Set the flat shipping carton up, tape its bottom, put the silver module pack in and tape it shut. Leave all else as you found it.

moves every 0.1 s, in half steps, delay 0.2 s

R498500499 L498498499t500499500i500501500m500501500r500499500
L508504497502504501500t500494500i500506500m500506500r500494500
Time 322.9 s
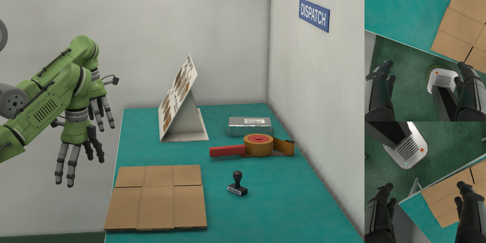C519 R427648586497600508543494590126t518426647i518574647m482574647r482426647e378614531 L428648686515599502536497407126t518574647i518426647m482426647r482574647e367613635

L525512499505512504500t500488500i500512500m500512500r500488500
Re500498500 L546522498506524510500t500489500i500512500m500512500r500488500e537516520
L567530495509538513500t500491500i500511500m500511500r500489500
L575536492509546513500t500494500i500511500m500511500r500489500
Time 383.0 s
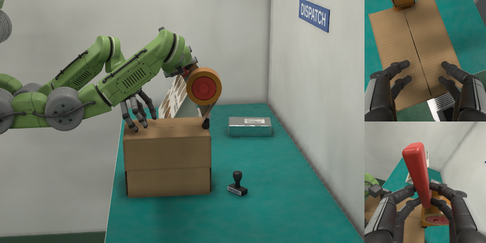C519 R490593650512538592589454508015t518483647i518514645m482516644r482485647e415609580 L466637651542590487471500404062t518539647i518461647m482465647r482536647e375621665

R444512500499496494500 L506464533485498504500t500487500i500512500m500512500r500487500
R458510499 L516474538471494509500t500487500i500512500m500512500r500487500
R470508499500498500500 L524488539458490514500t500487500i500513500m500511500r500489500
R476506499500498498500 L530498541452490517500t500494500i500511500m500505500r500494500e544474543
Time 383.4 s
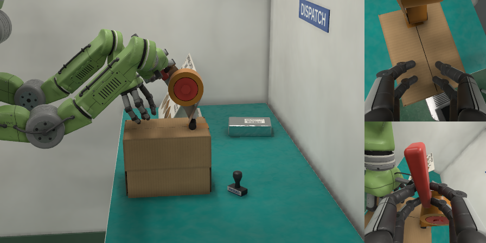C519 R477595649514538592584446509015t518483647i518514645m482517644r482485647e405616579 L468632657539590480473491404031t518523647i518476647m482480647r482520647e379616669

R476508499 L530502541452490519500t500495500i500506500m500504500r500497500e545480547
R470508499500500500500 L524508537458492516500t500497499i500503499m500503499r500496499e536486540
R462506498500500498500 L515514526469494509500t500493498i500507497m500509497r500491497e521494528
R448506496500500496500 L505526513483496504500t500499500i500501500m500501500r500500499
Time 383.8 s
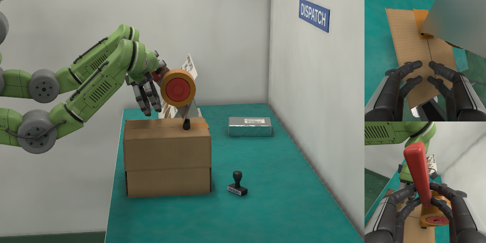C519 R471597649514537592582444510015t518483647i518514645m482517645r482486647e400618578 L474632665530583453483456412010t518513647i518487647m482488647r482512647e388611678

R432508495502498496500e452532493 L500534502i500500501r500502501e502506504
R418512493503498494500r499539474 L498532498r500504501
R408514494501498492500 L496524498
R402514495501498492500 L496518498m500494502
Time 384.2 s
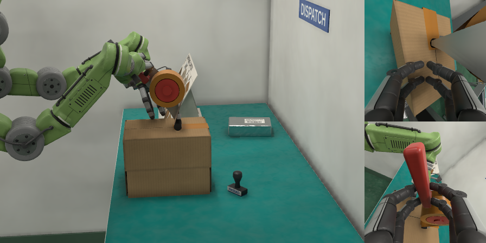C519 R457598648517535592578439509015t518483647i518514645m482517645r482486647e388625576 L476638668528578444487446417006t518511647i518489647m482494645r482510646e388612680

R402514495501500492500 Lm500490504
R402514495501500492500 Lm500488505
R402514495501498492500 Lm500486506
R406514496501498492500 Lm500484506
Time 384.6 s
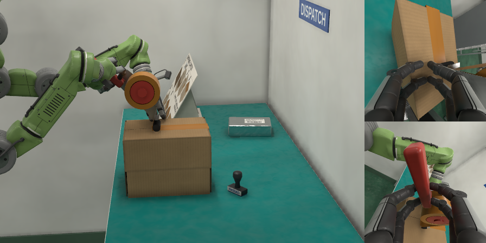C519 R439601647520534592573433509015t518483647i518514645m482517645r482486647e368631572 L476639668529578445486446417006t518511647i518489647m482497643r482512647e388613680

R408514496503498492500 Lm500482506
R418516497503500490500 Lm500481507
R430518498505502489500 Lm500479507
R444524498507502487500 Lm500478507
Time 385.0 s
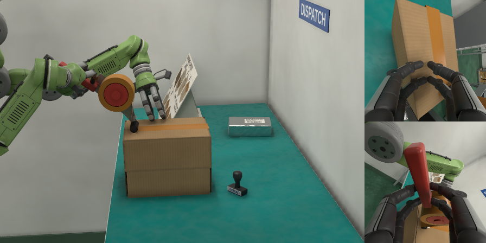C519 R418604646523531592567427508015t518483647i518514645m482517645r482486647e348634564 L476639668529578445487446417006t518511647i518489647m482497643r482512647e388612680

R458532499508502485500 Lm500476507
R476532499508502481500t500530482i499461478m499462478r499540473 Lm500475508
R492532499508504481500i499460476r500539474 Lm500473508
R504526500508504481500t499528483m500460476e480496482 Lm500472508e496516498
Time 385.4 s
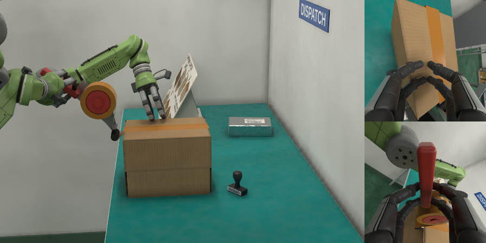C519 R408610646528524593559419503015t519487646i518518647m482517646r482486646e332633552 L476639668529578444487446417006t518511647i518489647m482496644r482512646e388612680

R508520501510504479500e474494477 Lm500471508
R504514500513506475500 Lm500470508
R500512498515510471500r500538476 Lm500469508
R502518498513508477500 Lm500468508
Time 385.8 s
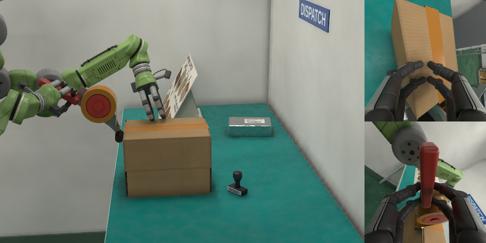C519 R408615646534513593547412496015t519488645i518519647m482518646r482486645e326632546 L476638668529578444487446417006t518511647i518489647m482495644r482512646e388613680

R504526498505504487500t500524486i500456474m500459474 Lm500468507
R512524501502502496500 Lm500467507
R518514504500502502500
R532494505499500512500 Lm500467506
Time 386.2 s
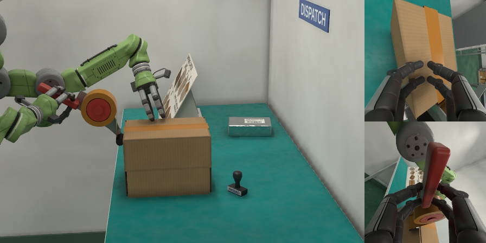C519 R408620645538504592538408488015t519490643i518521648m482518647r482486645e324632542 L476638668529578445487446417006t518511647i518489647m482492645r482512646e388613680

R544474507498498522500 Lm500467506
R552462506497498526500t499523488i500455473m500458473r500538478 Lm500466506
R556460504497500528500
R556460502497500530500 Lm500466506
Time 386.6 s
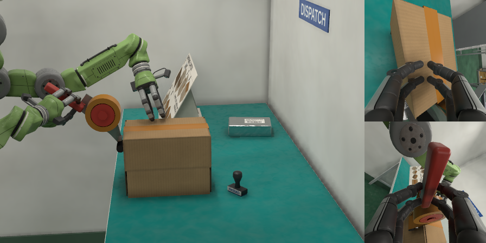C519 R414618646537510592552415489015t520490643i518521648m482517647r482486645e330635552 L476638668529578445487446417006t518511647i518489647m482490646r482512646e388613680

R554460502497500528500
R546468501496500522500
R536474500496500514500 Lm500465506
R522484498497500506500
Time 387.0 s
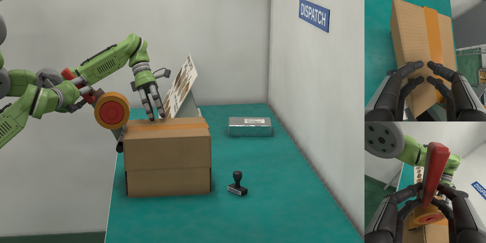C519 R424611646532521592571430491015t520490644i518521648m482517647r482486645e345636563 L476638668529578445487446417006t518511647i518489647m482490646r482512646e388613680

hold
R506496499 Lm500464506
R506496499501502494500t499522488i500455472
Lm500464506
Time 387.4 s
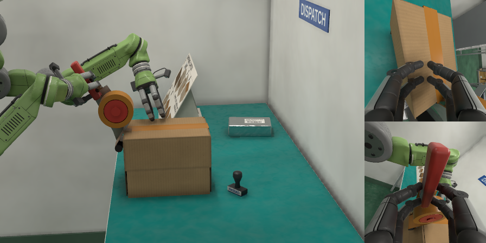C519 R426609646530525592576436492015t519490644i518521648m482517647r482486645e349636565 L476638668529578445487446417006t518511647i518489647m482490646r482512646e388613680

hold
Rr501538479
R500492502498498498500 Lm500463506
R492484501496496500500
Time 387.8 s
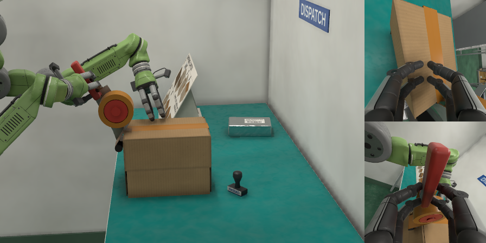C519 R427608646531524592576436491015t519490644i518520648m482517647r482485645e349636565 L476637668529578445487446417006t518511647i518489647m482490646r482512646e388613680

R481470504494494503500i501453469m501459472r501537479 L500520500
R471458505493492507500e527488511 L500512504
R469444505494492503500e535490514 L498486516
R476432501497494494500t499525487i501456471m501459473r501538479e535484514 L499460528e500492504
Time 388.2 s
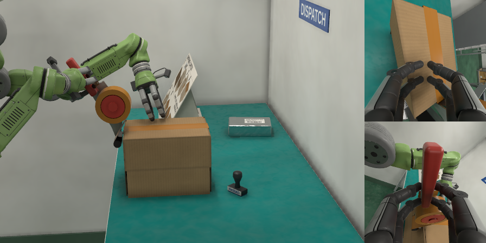C519 R422603647525529592580440497015t519488645i518519647m482517646r482485645e352634566 L475637668528578445487446417006t518511647i518489647m482488647r482512646e389612680

R491436491492496483500 L501456528m500476503
R506454479486498476500 L500464520m500492501
R528484465477498473500 L497474510m500522497
R546514451467496472500 L494488501m500530495
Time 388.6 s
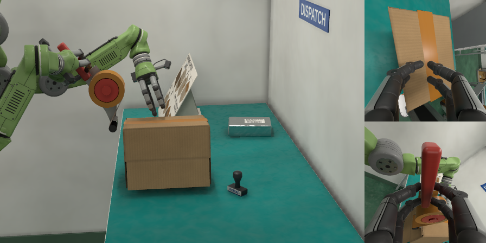C519 R421591645526534590572431505015t519487645i518518647m482516646r482485646e360630569 L476629674528578445487446417007t518511647i518489647m482458652r482512646e391608683

R561536440459496469500 Lm500526495
R569546437455494467500 Lm500514496
R573556436451492469500
R573560436449490468500i501456471m501460473r501539477
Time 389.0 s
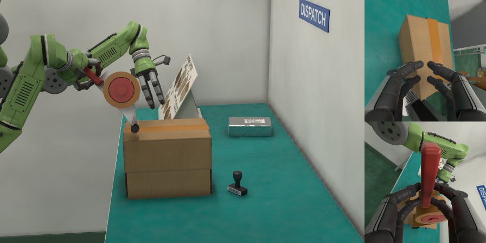C519 R433598634531551580558423527015t519487645i518518647m482516646r482485646e368627571 L475628674529578445487446417007t518511647i518489647m482486647r482512646e390608683

R573564436449486470500
R571568435451482473500
R571572437453480473500
R569574439452478475500
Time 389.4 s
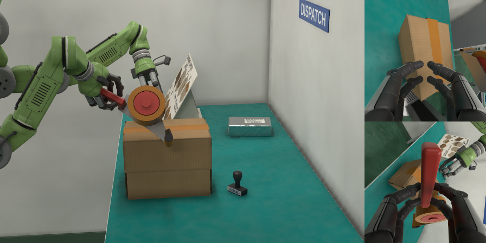C519 R450613619535571561537429560015t519487645i518518647m482516646r482485646e377626572 L475628674529578445487446417007t518511647i518489647m482488646r482512646e390608683

R569576439454474477500
R567576439456472479500
R565578441460470482500
R563580438462468482500
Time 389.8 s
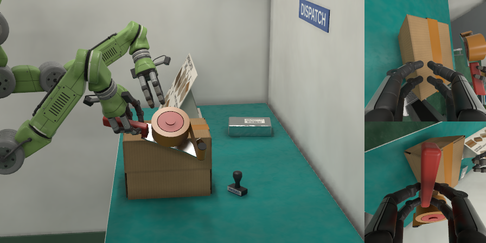C519 R466630606537582543513450585015t519487645i518518647m482516646r482485646e385629572 L476628674529578445487446417007t518511647i518489647m482488646r482512646e390608683

R561580436464466484500
R561578434467464484500
R559576434471460487500
R558576430473458487500
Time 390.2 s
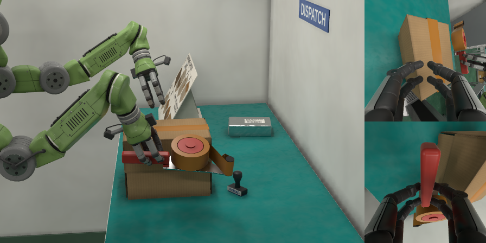C519 R480648592535589530485474595015t518487646i518518646m482516646r482485646e392633570 L476628674529578445487446417007t518511647i518489647m482488646r482512646e390608683

R554570427477456487500e534512480 Le504498500
R548562429481456488500i501457472m501460473r501538478
R537544442487464491500
R525526458493476491500i501457471m501460472r501539477
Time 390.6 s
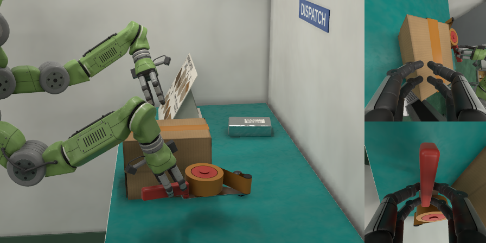C519 R492665577531591526453491588015t518487646i518517646m482516646r482485646e400635566 L476628674528578445487446417007t518511647i518489647m482488646r482512646e390608683

R510510479497488494500i501457472m501460473r501539477
R501500494i501458473m501460473r501539477
hold
hold
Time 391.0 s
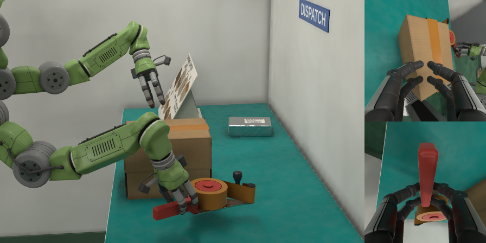C519 R496669571530592526442496582015t518486646i518517646m482516646r482485647e403634564 L476628674529578445487446417007t518511647i518489647m482488646r482512646e390608683

R498510500503500494500e490492499
R498528500505500494500e486496498
R496548500i501458472m501460472r501539476e486506500
R496562500502500498500t500520490i501466481m501468481r501531484e488514501
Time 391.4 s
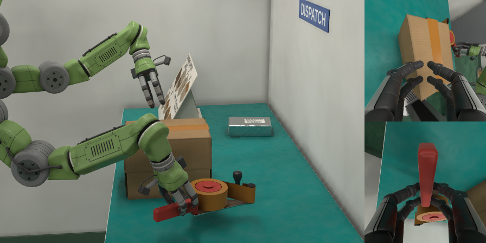C519 R496672571532591527442496582015t518486646i518517646m482516646r482485647e401633564 L476628674529578445487446417007t518511647i518489647m482488646r482512646e390607683

R498552500t500507497i500487495m500488495r500511496e492510501
R500532500t500499500i500500501m500501500r500499500e494506499
R498516500i500501500m500501500e496504500
Rt500499500i500501500m500501500r500498500e498502500
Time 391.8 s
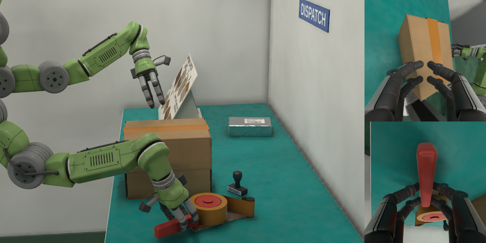C519 R496683571532591527442496582019t518484646i518519647m482519647r482484647e400635564 L475628674529578445487446417007t518511647i518489647m482488646r482512646e390607683

R494502499t500498500i500502500m500501500r500498500
R494492497t500495500i500505500m500505500r500493500
R489462493t500487500i500511500m500510500r500487499
R483434488t500484501i500515500m500515500r500484500
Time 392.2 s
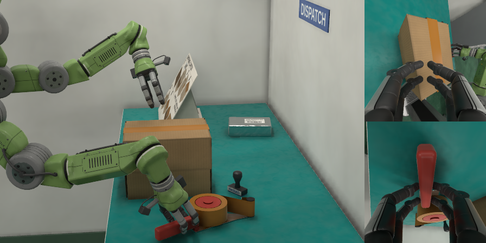C519 R496682571532591527442496582024t518481646i518521647m482520647r482481647e399635564 L476628674529578445487446417007t518511647i518489647m482488646r482512646e390607683

R483436488t500485500i500515500m500514500r500485500
R487450493t500491500i500509500
R492474495m500505500
R498492498
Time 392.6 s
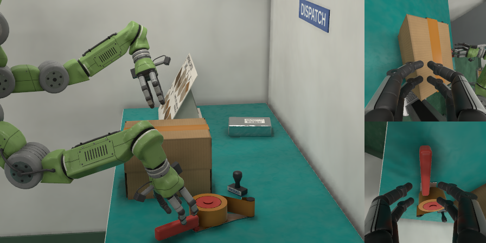C519 R493670569533590527443496582057t518464647i518537647m482536647r482464647e399634563 L475628674529578445487446417007t518511647i518489647m482488646r482512646e390607683

hold
hold
B500501500
B498509501
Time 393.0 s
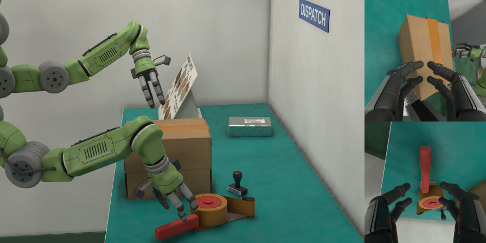C519 R493669568532591527442496582059t518462647i518538647m482537647r482462647e399634563 L476628674528578445487446417007t518511647i518489647m482488646r482512646e390607683

B496524503
R495496506498500500500 B494537504
B493542505
B493538505
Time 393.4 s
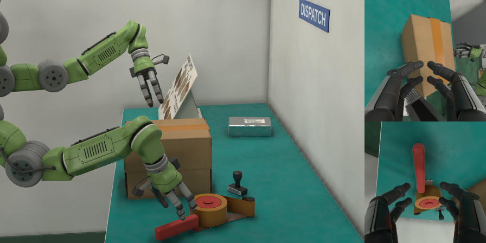C519 R491670577532591528442495581059t518462647i518538647m482537647r482462647e397634572 L473628682529579445487447416007t518511647i518489647m482488646r482512646e387607692

B496526504
hold
hold
hold
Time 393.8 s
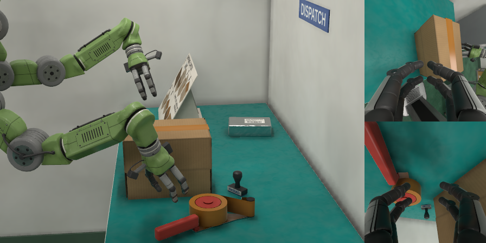C519 R487668594532591527441497581059t518462647i518538647m482538647r482462647e394634584 L468628699530577444488445417007t518511647i518489647m482488646r482512646e383607704

hold
R495492511
hold
hold
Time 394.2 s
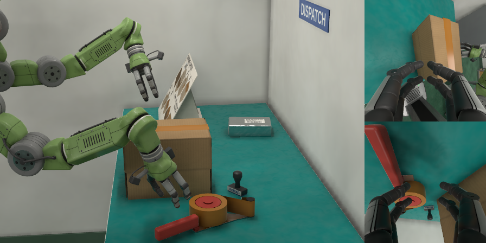C519 R488670589532591528441496581059t518462647i518538647m482538647r482462647e394634583 L469628694529579446488446416007t518511647i518489647m482488646r482512646e383607703

hold
hold
hold
R498492504505508505500t500496500i500504500m500504500r500496500 L501502496502506496500t500504500i500496500m500497500r500503500
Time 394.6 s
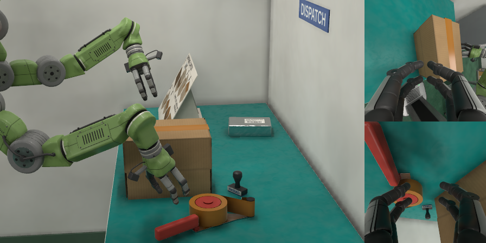C519 R488669591532591527441496581059t518462647i518538647m482538647r482462647e394634584 L469628696530578445488446417007t518511647i518489647m482488646r482512646e383607704

R496482516511516509500t500491500i500509500m500510500r500491500 L500506498503512490500t500509500i500491500m500491500r500509500
R495474526516528514500t500486500i500514500m500514500r500486500 L502512498504520484500t500514500i500486500m500486500r500514500
R494468530522538521500t500483500i500517500m500517500r500483500 L507518495507528479500t500516500i500483500m500483500r500517500
R496468528527546526500t500483500i500518499m500518499r500482499 L509522491509532475500t500517499i500482499m500482500r500518500
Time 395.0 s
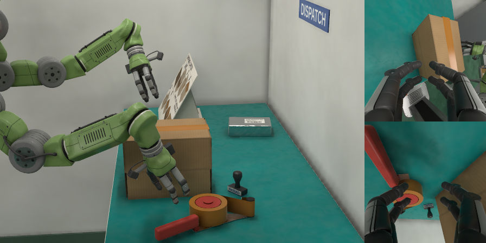C519 R487666594529591530452487587076t518454647i518546647m482546647r482454647e396632584 L470630695530578444477449417023t518520647i518481647m482481646r482519646e384609704

R499468522531548528500t500485500i500518499m500518499r500482499 L511524489512534471500t500517499i500481499m500481500r500519500
R498472518530550530500t500484500i500517500m500517500r500483500 L509524489512536471500t500518500i500481500m500481500r500519500
R498476514528550530500t500490500i500511500m500511500r500489500 L509524489510538471500t500518500i500481500m500481500r500519500
R499482510528550530500 L509524489510538469500t500518500i500482500m500482500r500518500
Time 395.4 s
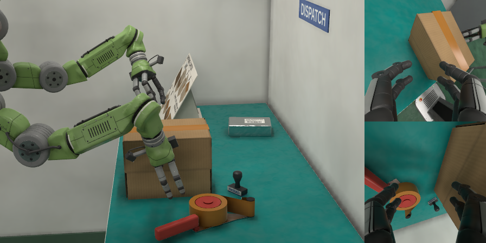C519 R487660599524589540490461592121t518432647i518569647m482569647r482431647e399628583 L472635693530576443448463423067t518542647i518459646m482459647r482541647e385613703

R501484508528552532500t500498500 L509524489510536467500t500515500i500482500m500482500r500518500
R501486506528552532500t500499500 L511524491512536467500t500516500i500482500m500482500r500518500
R499488506528550532500 L511524491512536467500t500513501i500484500m500484500r500516500
R497492508528550534500 L512526487512538467500
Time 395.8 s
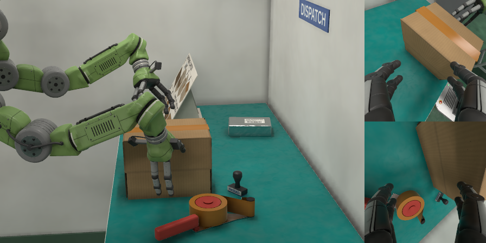C519 R487656601521584550535446577126t518426647i518574647m482574647r482426647e401624582 L475641691531574440422484440113t518564647i518435647m482435647r482565647e386617703

R497494510528548534500 L512526487512538467500t500506500
R496494514530548532500 L511526489512538465500t500503499
R496494520530548532500 L511526491513538463500t500501499m500501500
R493492527528546532500 L509526491512536465500
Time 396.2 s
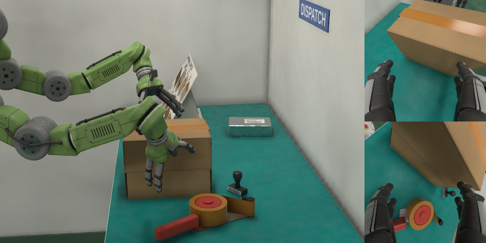C519 R487655604520578560572447545126t518426647i518574647m482574647r482426647e400623581 L478647688531572437407510465126t518575647i518425647m482425647r482575647e388621703

R490492531526540530500 L509524491510534467500
R491494527521530523500 L507520493507526475500
R494494519514520516500 L505512495506516483500
R497496512507510507500 L501504496503508490500
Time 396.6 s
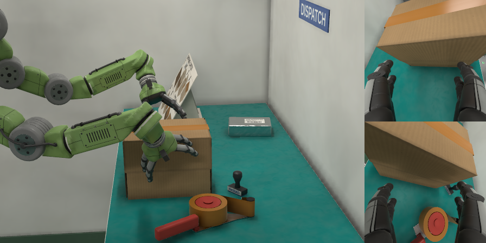C519 R486653610523570567591460511126t518426647i518574647m482574647r482426647e397624582 L481652686532569435406534490126t518574647i518425647m482426647r482574647e389623703

L498500498
hold
hold
hold
hold
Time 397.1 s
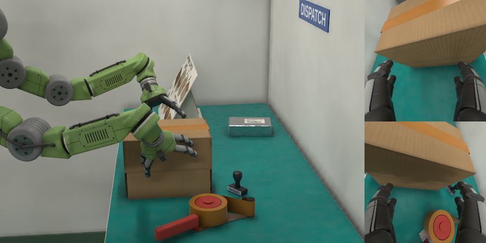C519 R486653612524569568592462506126t518426647i518574647m482574647r482426647e396624582 L481653686532569435408538494126t518574647i518425647m482426647r482574647e389624703

L498498502
hold
L496498501
hold
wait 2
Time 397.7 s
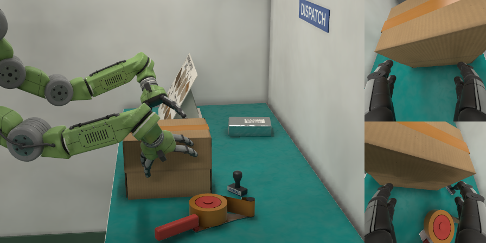C519 R486653612524569568592462506126t518426647i518574647m482574647r482426647e396624582 L481653686532569435408538494126t518574647i518425647m482426647r482574647e388624703

R495498507e500490502 L499498492e501488496
R494498517 L498498484e499490492
R493498527 L496498471e498500488
R492500535 L496500465
